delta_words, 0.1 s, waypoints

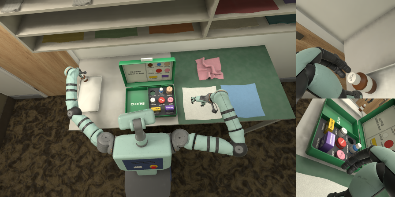R 266 1027 390, 0 100 0, -91 0 42, 48, tips 13 9 104, 18 69 106, 3 70 105. L -632 1078 691, 1 100 -1, 43 -1 -90, 36, tips 13 -15 104, 18 -64 105, 3 -64 105. Base. Camera 1209, -7 92 39, 100 7 0

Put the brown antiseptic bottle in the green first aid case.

R right 1 tipaway 0 open 1t500500500i500500500m500500500 L left 19 down 1 away 22 ccw 1 close 1t500500500i500499500 B500499500
